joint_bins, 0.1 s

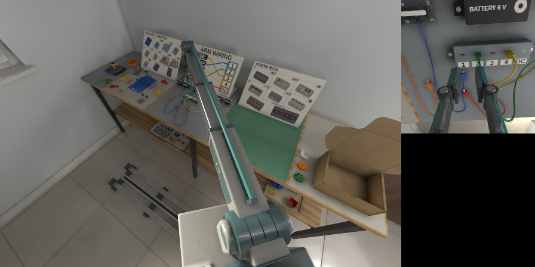R joints -3 95 229 247 0 -97 -132, 972 55 931, -3 1 -100, -70 -72 2, 20. Torso joints 579. Base. Camera 28 156 1561, 60 -11 -79, -19 -98 0

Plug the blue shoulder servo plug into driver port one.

123 128 124 124 116 137 133 53 128 128 128 128
